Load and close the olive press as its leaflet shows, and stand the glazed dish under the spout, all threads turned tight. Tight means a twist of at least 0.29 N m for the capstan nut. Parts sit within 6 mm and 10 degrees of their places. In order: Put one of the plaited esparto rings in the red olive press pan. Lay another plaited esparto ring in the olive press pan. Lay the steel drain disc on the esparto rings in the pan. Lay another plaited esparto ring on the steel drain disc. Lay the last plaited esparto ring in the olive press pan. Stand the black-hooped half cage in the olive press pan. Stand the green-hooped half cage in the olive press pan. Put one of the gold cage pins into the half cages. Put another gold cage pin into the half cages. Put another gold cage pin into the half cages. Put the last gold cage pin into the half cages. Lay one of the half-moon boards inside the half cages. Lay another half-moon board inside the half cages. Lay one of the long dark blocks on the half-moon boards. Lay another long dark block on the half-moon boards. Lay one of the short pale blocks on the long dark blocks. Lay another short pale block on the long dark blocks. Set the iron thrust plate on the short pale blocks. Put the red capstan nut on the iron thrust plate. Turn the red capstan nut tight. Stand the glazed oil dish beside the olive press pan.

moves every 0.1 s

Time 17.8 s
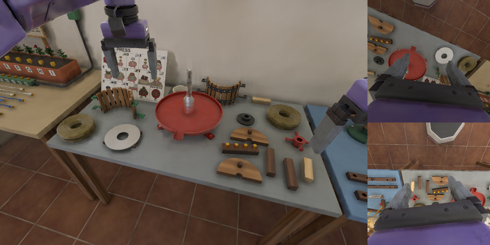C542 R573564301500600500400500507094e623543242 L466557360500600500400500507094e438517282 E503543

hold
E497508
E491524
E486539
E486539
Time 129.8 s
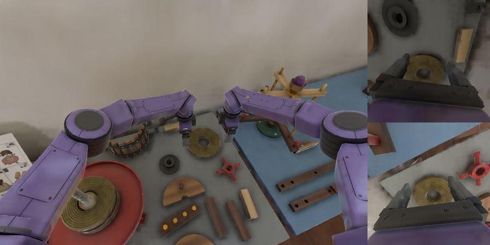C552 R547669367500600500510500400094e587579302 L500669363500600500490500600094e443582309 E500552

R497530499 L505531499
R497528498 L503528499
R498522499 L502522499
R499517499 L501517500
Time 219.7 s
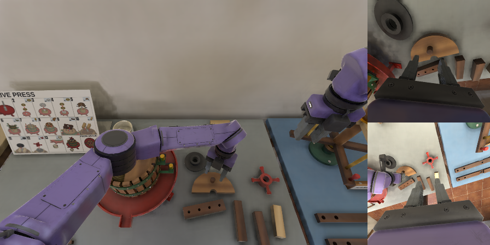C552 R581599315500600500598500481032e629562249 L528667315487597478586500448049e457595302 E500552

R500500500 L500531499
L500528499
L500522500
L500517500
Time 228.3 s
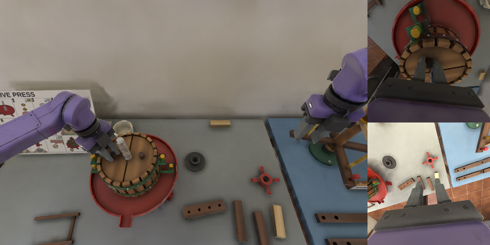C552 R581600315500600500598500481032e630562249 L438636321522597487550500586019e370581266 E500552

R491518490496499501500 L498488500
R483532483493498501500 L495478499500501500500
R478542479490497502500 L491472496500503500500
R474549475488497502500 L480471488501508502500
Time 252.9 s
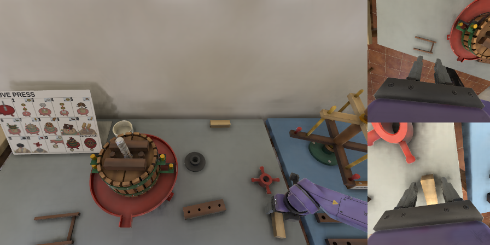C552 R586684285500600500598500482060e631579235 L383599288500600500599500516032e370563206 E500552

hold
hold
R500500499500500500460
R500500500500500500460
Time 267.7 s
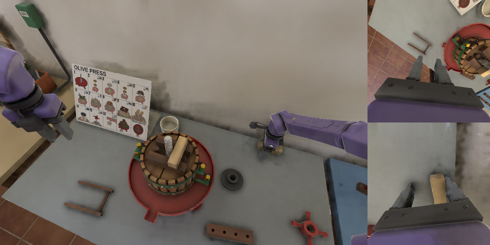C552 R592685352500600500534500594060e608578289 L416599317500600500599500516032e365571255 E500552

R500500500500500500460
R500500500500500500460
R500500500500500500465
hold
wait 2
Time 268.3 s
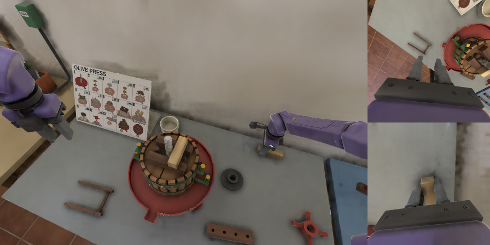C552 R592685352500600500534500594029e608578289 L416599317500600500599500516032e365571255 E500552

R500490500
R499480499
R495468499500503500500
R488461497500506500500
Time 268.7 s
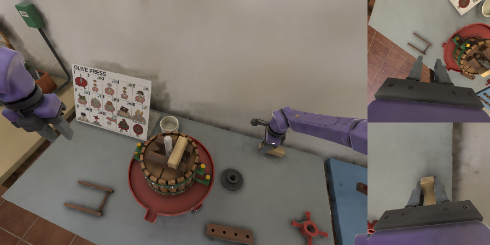C552 R591678352500600500536500593029e609574287 L416599317500600500599500516032e365571255 E500552

R481452497500511500500
R475445496500513500500
R472440495499515500500
R470438495499516500500
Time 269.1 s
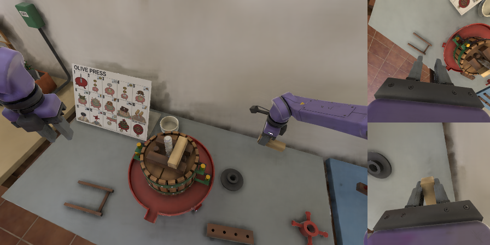C552 R583659351500600501550499586029e612564284 L416599317500600500599500516032e365571255 E500552

R470438495499516500500
R470438495500516500500
R470439494499516500500
R470438494499516500500
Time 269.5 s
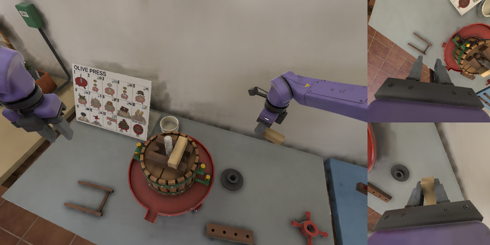C552 R572637349500600501566499575029e612554281 L416599317500600500599500516032e365571255 E500552

R470438495499516500500
R470439495500516500500
R468442495500516500500
R465446494500516500500
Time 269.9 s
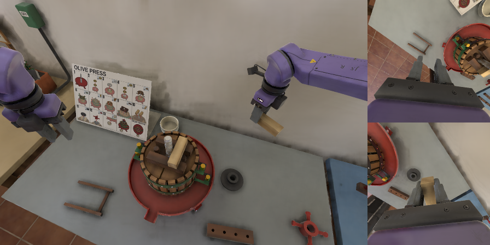C552 R562616348501600501580499560029e610545280 L416599317500600500599500516032e365571255 E500552

R461452493499516500500
R458457493499516501500
R455464493499516501500
R452470492500516500500
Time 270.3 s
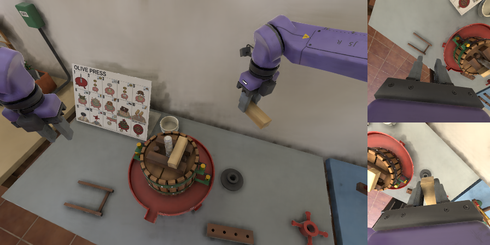C552 R547601345500600500590500543029e603538282 L416599317500600500599500516032e365571255 E500552

R447477491500516500500
R443483490500516500500
R439489490500516501500
R437494490500516500500
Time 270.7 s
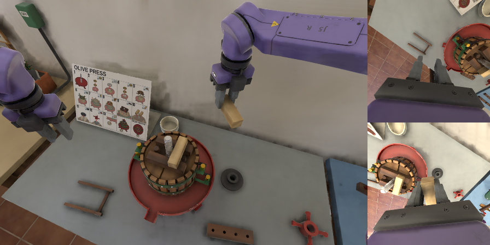C552 R526595342500600500597500524029e592533287 L416599317500600500599500516032e365571256 E500552

R435498489500516501500
R433499489500515500500
R432500488500515501500
R433500488501515501500
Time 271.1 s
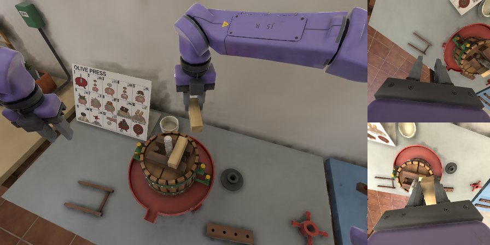C552 R503594338501600499600499505029e575532294 L416599317500600500599500516032e365571255 E500552

R435503489501516501500
R440507490501516501500
R450518492500516501500
R463530494500516501500
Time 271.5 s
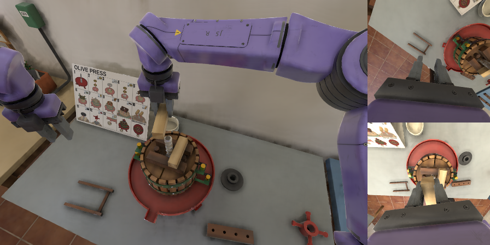C552 R482598335501600500599499485029e558534297 L416599317500600500599500516032e366571256 E500552

R478545497500516500500
R491555499500515500500
R501554500500512501500
R506547498500509501500
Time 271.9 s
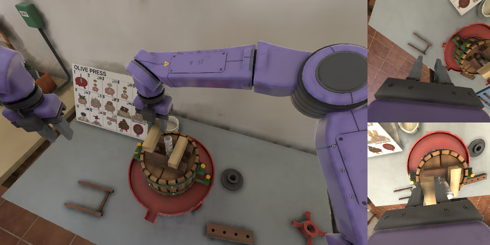C552 R478616334500600499595500468029e553542301 L416599317500600500599500516032e366571255 E500552

R510535497
R511527496
R508515498501501500500
R504507498
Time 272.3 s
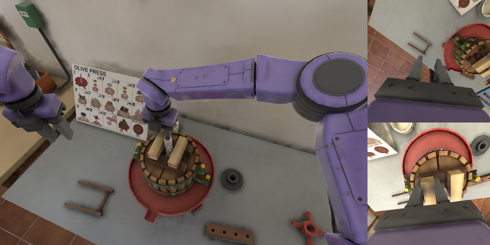C552 R481625333500600500594500465029e556546303 L416599317500600500599500516032e365571255 E500552

hold
hold
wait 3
R501503500
R502506500
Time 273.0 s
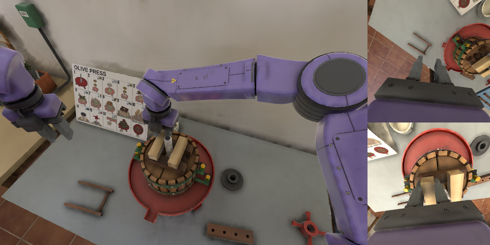C552 R481625333500600500594500465029e556546303 L416599317500600500599500516032e365571255 E500552

R503509499
R502509500
hold
R500503500
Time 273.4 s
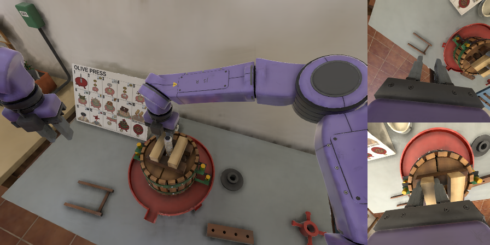C552 R482628333500600500594500465029e556548304 L416599317500600500599500516032e365571255 E500552

hold
hold
R500494500500500500510
R501487500500500500508
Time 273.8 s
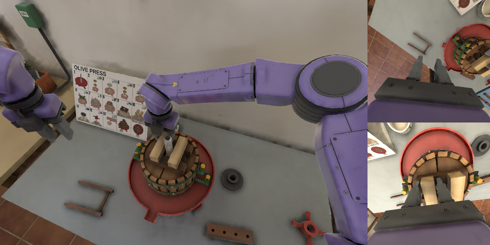C552 R482627333500600500594500465039e557548304 L416599317500600500599500516032e365571255 E500552

R504478502
R509475505
R522480513500501500500
R535490520500501500537
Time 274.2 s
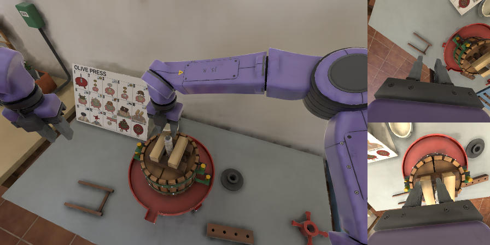C552 R487620336500600500593500464037e560544302 L416599317500600500599500516032e366571256 E500552

R548497528
R555500532
R559500529500501500500
R561500522
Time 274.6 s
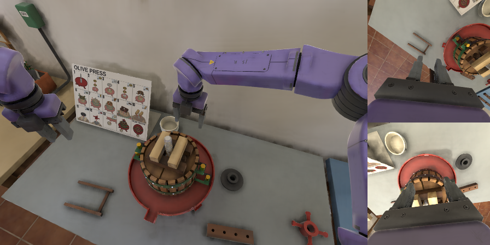C552 R506620346499600500593501464074e572544301 L416599317500600500599500516032e365571255 E500552

R562500510
R563502499500501499500
R558510488
R551520479
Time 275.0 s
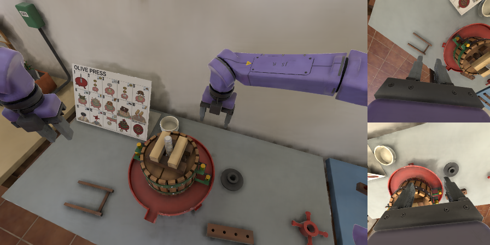C552 R527622345500600500593500463074e589544295 L416599317500600500599500516032e365571255 E500552

R541533472500501499500
R533543468
R527550466499502500500
R525552465
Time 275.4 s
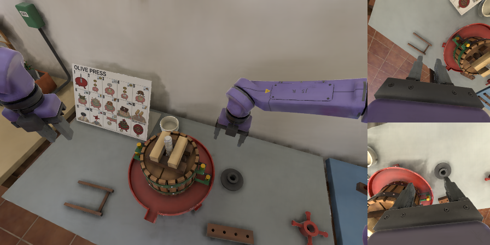C552 R539637334500600500592500461074e601548289 L416599317500600500599500516032e365571255 E500552

R525553464
R525553464500501500500
R523552467
R520550472
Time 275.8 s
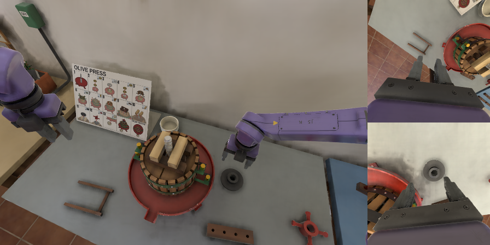C552 R548656322500600500592500460074e609556286 L416599317500600500599500516032e365571256 E500552

R513543481
R507534490
R502519497
R501509499
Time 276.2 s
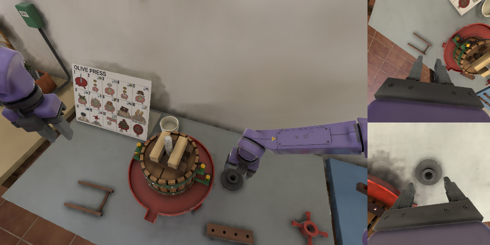C552 R550667318500600500592500460074e610562286 L416599317500600500599500516032e365571255 E500552

R500501500
hold
hold
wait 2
R500508500
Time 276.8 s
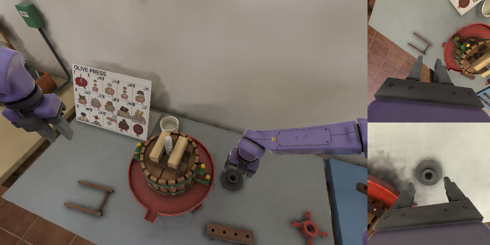C552 R550667318500600500592500460074e610562286 L416599317500600500599500516032e365571255 E500552

R500517500
R500527500
R500531500
R500531500
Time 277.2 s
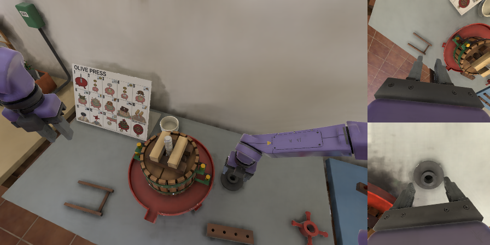C552 R550675318500600500592500460074e608566289 L416599317500600500599500516032e365571255 E500552

R500527500
R500521500
R500516499
hold
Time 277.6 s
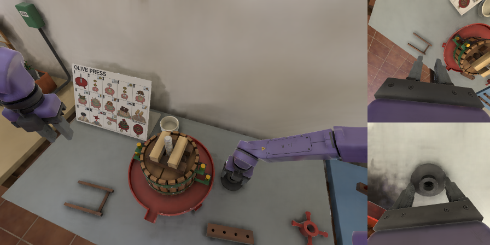C552 R550683318500600500592500460074e606571291 L416599317500600500599500516032e365571255 E500552

R500504500
hold
R500500500500501500460
R500500500500501500460
